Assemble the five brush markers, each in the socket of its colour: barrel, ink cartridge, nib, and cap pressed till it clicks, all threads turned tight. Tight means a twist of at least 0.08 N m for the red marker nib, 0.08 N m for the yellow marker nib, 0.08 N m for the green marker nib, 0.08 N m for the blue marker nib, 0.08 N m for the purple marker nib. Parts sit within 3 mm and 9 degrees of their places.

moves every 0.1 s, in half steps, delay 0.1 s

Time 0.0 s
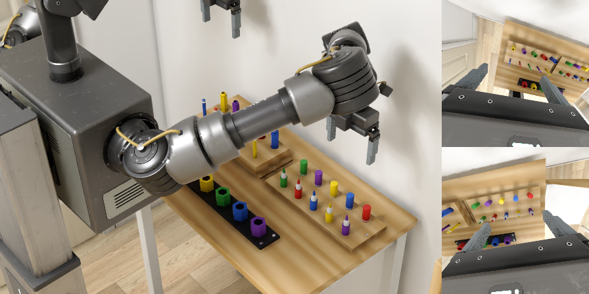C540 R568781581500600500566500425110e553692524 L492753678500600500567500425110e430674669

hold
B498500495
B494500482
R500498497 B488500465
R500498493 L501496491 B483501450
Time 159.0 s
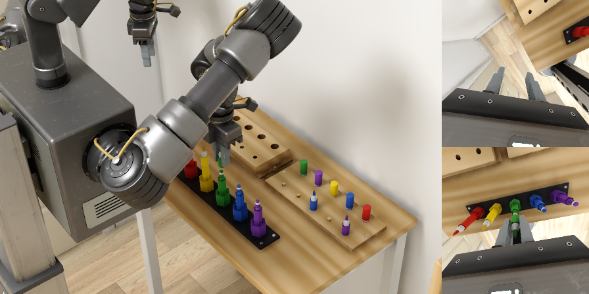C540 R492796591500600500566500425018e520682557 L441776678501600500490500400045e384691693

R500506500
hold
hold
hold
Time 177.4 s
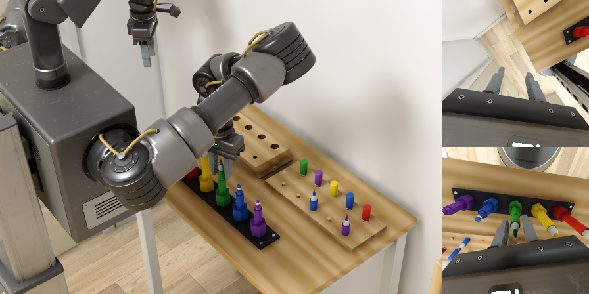C540 R492806591500600500409500542028e527698559 L441776678500600500490500400045e384691693

R501498498500376500500
R499500497500376500500
R498500499500376500500e491486504
R500500500500376500500
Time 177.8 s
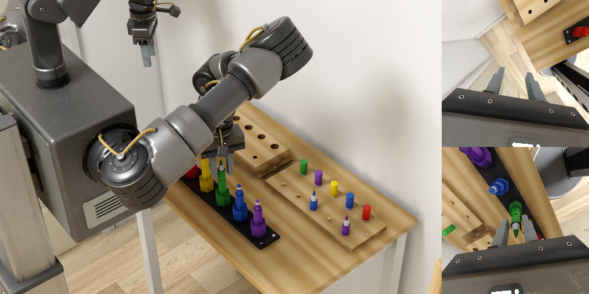C540 R492806591500600500410500457028e526696560 L441776678501600500490500400045e384691693

R500500500500380500500
R500500500500400500500e490488505
R500500500500426500483
R500500500500460500500
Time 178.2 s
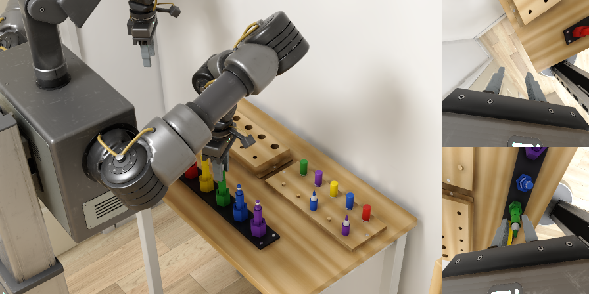C540 R492806591500600500470500405028e524693561 L441776678500600500490500400045e384691693

hold
hold
hold
hold
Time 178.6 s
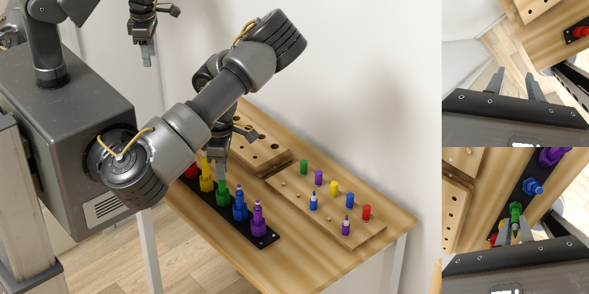C540 R492806591500600500488500401018e523693561 L441776678500600500490500400045e384691693

R500500500500504500500
R500500500500524500500
R501500498500552500500
R500500500500584500500
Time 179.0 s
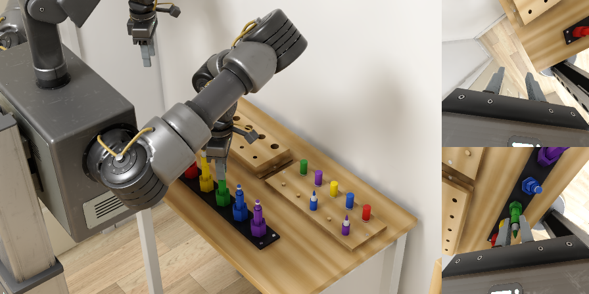C540 R492806591500600500481500402018e523693561 L441776678501600500490500400045e384691693

R500500500500608500500e510508495
R500500500500620500500
R500500500500624500500
R500500500500624500500e510512495
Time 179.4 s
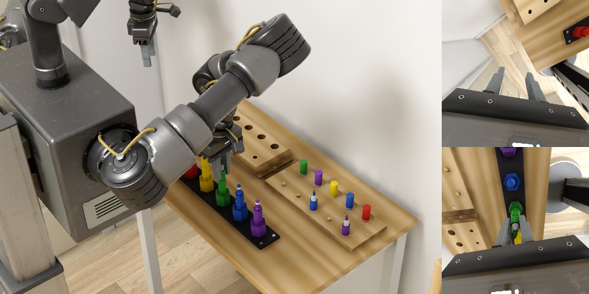C540 R492806591500600500422500437018e525695560 L441776678500600500490500400045e384691693

R500500500500624500500
R500500500500624500500e507510497
R500500500500624500500
R500500500502624501500
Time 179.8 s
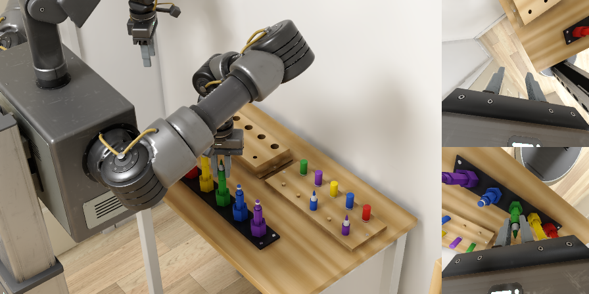C540 R492806591500600499402500520018e527698559 L441776678500600500490500400045e384691693

R500500500500622500500e508510495
R500500500500624500500
R500500500500624500500
R500500500501624498500e505512499
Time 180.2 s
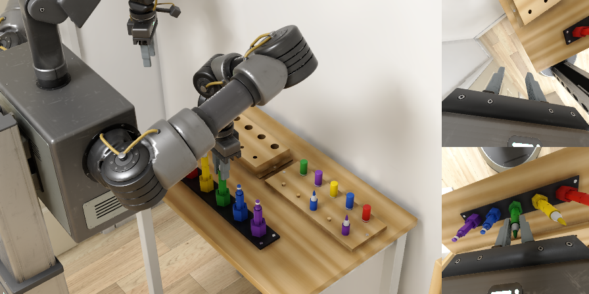C540 R492807591500600500453500588018e529700558 L441776678500600500490500400045e384691693

R502500501500624500500
R502500501500624500500
R502500501500622500500e508512495
R500500500501624498500
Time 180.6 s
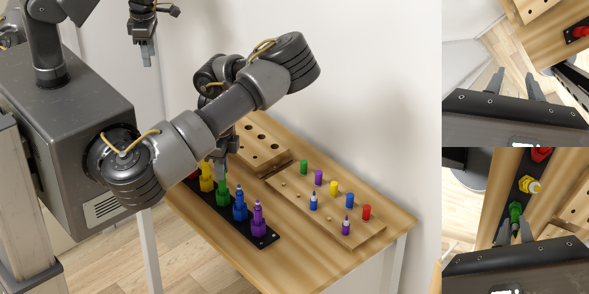C540 R492807591500600500538501593018e530704557 L441776678501600500490500400045e384691693

R502500501501626498500
R503500499500626500500e504512498
R502500501500622500500
R502500501500602500500
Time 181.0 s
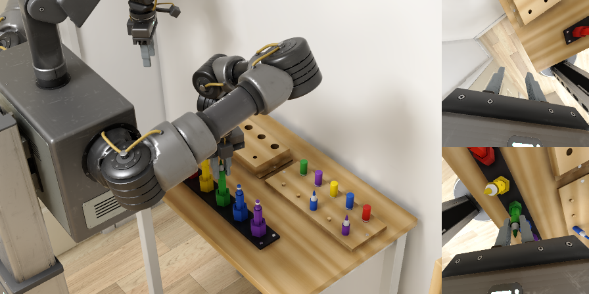C540 R492807591500600500595500530019e532706557 L441776678501600500490500400045e384691693

R502500501500576500514
R502500501500542500500
hold
hold
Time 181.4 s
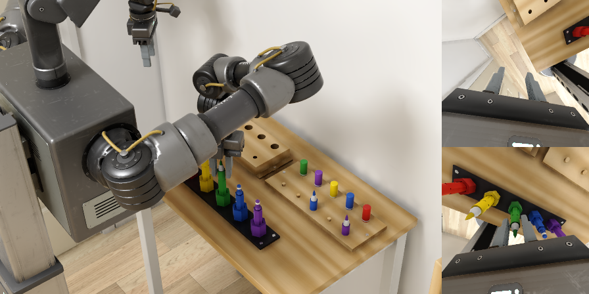C540 R492807591500600500597500476032e532708556 L441776678501600500490500400045e384691693

hold
R498500499
hold
hold
R500490500500492500500e499484497
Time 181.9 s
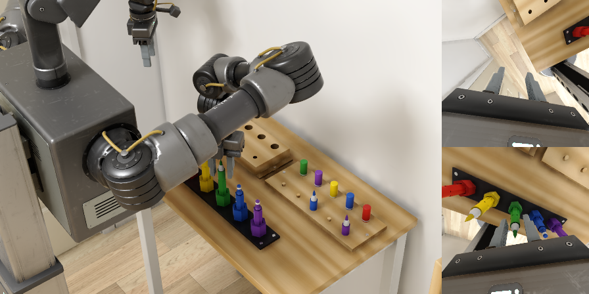C540 R492807591500600500597500475033e532708556 L441776678500600500490500400045e384691693

R500474500500480500500e496470495
R500442500500454500500e494444487
R500416500500428500500e493428477
R507414497500412500500e493424470
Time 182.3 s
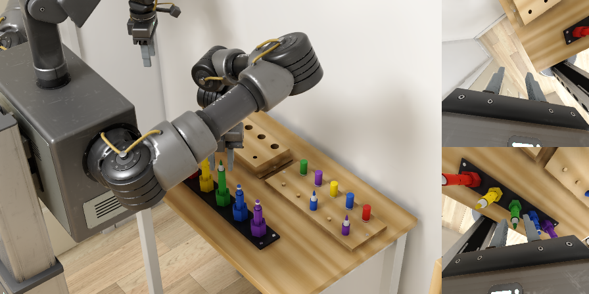C540 R492799591500600500600500498033e531702555 L441776678500600500490500400045e384691693

R519432495500408500500e499440464
R552458492500406500500e513462452
R583484487500404500500e527484441
R605498482500404500500e532494435
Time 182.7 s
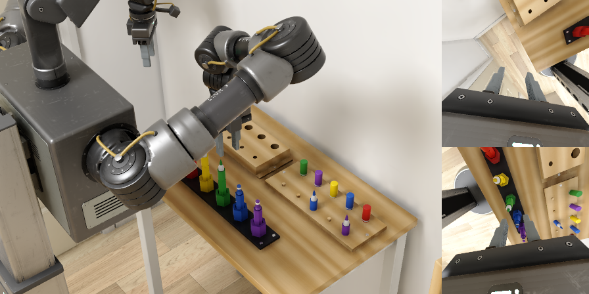C540 R499786590500600500581500559033e532690548 L441776678501600500490500400045e384691693

R612500482500404500500
R615504481501404498500
R615514481501404498500
R614540483501406498500e520520468
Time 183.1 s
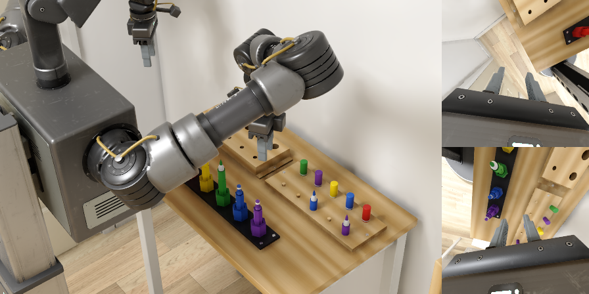C540 R522787586500600500526500597033e538690535 L441776678501600500490500400045e384691693

R611570483499408497500e521540485
R601592484499416497500e529572492
R586600487501426498500e532594489
R553580490500454500500e522576495
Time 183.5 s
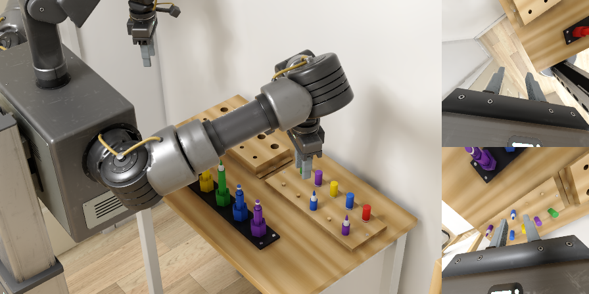C540 R543801583500600500465500594033e543698530 L441776678501600500490500400045e384691693

R525550494501478498500
R504520500501492498500
hold
hold
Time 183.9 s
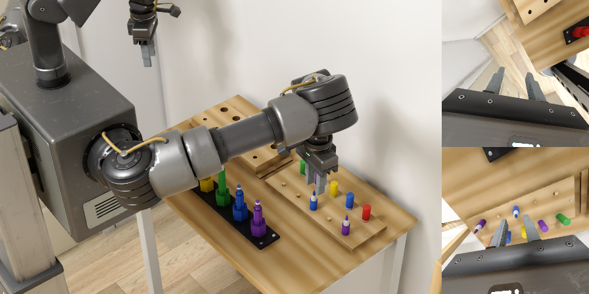C540 R548811582500600500451500587033e546709529 L441776678501600500490500400045e384691693

hold
hold
R500500500
hold
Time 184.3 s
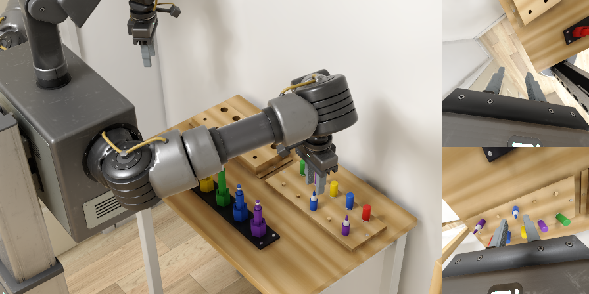C540 R548811582500600500451500587033e546709529 L442776678500600500490500400045e384691693

hold
R500512500
R500526500
R500552500
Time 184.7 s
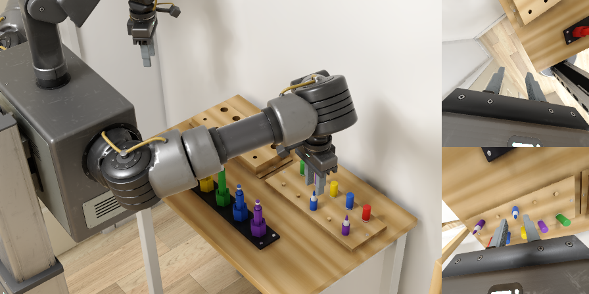C540 R548812582500600500451500587033e546709529 L441776678501600500490500400045e384691693

R499570502
R499564502
R500540500500500500478
R501516498
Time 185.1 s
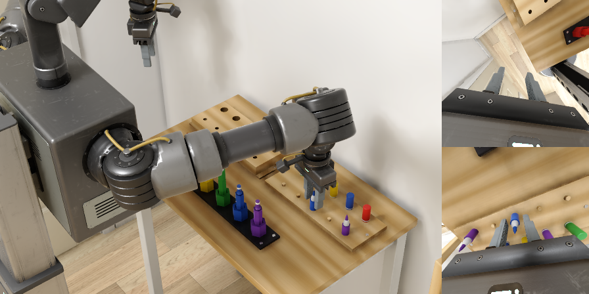C540 R548824582500600500451500587033e546718532 L442776678500600500490500400045e384691693

hold
R500500500
hold
hold
R500498500
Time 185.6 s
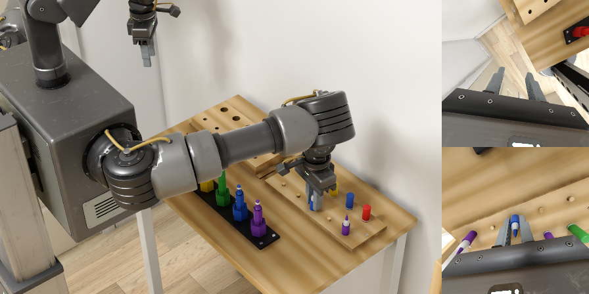C540 R548826582500600500451500587018e546720532 L441776678501600500490500400045e384691693

R500490500
R500474500
R496442500500494500500
R491412499500484500500
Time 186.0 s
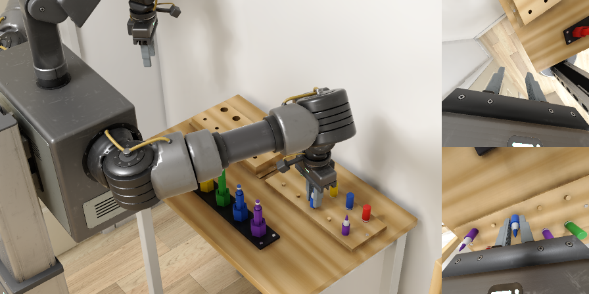C540 R548822582500600500451500587018e547718532 L441776678500600500490500400045e384691693

R478392498500456500500e488414488
R463392496498428499500e481402489
R452412494498406499500
R448438494497394501500e485446493
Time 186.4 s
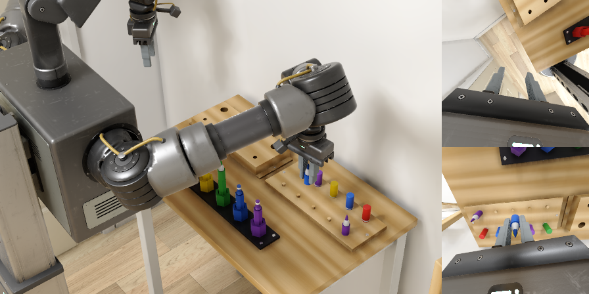C540 R543801582501600500422500563018e545702528 L441776678500600500490500400045e384691693

R446468493499388502500e493476496
R448490494499388502500
R448500494500388500500
R447500495500388500500
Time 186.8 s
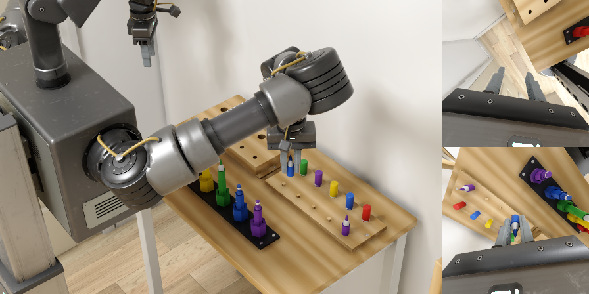C540 R532795580500600500401500488018e542694528 L442776678500600500490500400045e384691693

R445500494500390500500
R445500494499388502500e486480519
R445500494499386502500e484480523
R448500494500390500500e484484523
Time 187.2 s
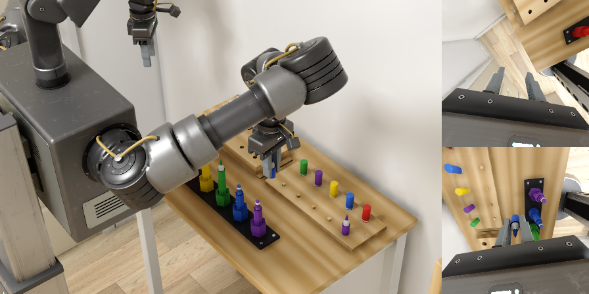C540 R521795579500600500439500421018e540691531 L441776678500600500490500400045e384691693

R447500495500388500500e484486523
R447500495500390500500e482486526
R447500495499390502500
R450500493499398502500
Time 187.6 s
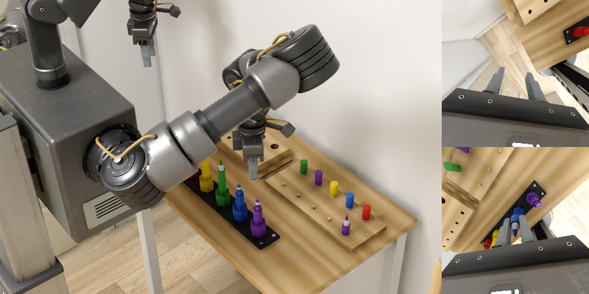C540 R510795578501600500514500401018e536688537 L441776678500600500490500400045e384691693

R461506495500420500500
R474514496500446500500
R489516498500474500500
R497512498
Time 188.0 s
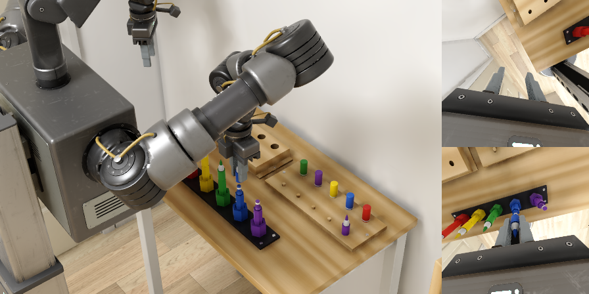C540 R502797577500600500560500420018e534688541 L441776678501600500490500400045e384691693

R500506500
hold
hold
hold
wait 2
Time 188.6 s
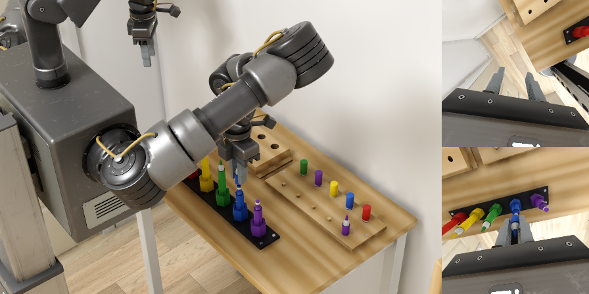C540 R502798577500600500561500421018e534689542 L441776678500600500490500400045e384691693

hold
R501502498
R499508497
R499516497
R499524497
R500528500
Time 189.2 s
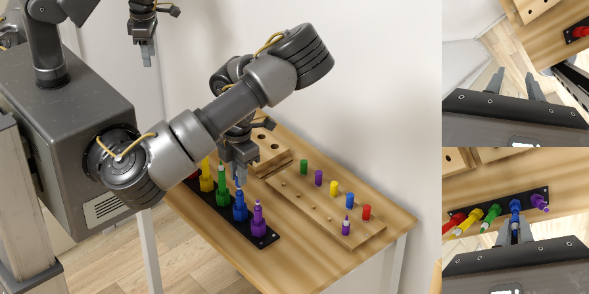C540 R502800577500600500561500421018e535690543 L441776678501600500490500400045e384691693

R500528500e502518513
R500520500
R500510500500504500500
R500504500500524500500
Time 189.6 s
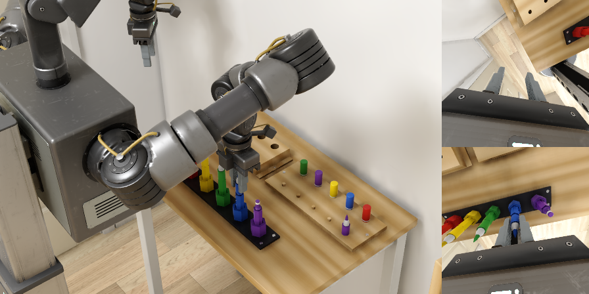C540 R502805577500600500561500421018e535694545 L441776678500600500490500400045e384691693

R500504500500550500500
R501504498500584500500
R501504498500610500500e504508498
R501504498500622500500
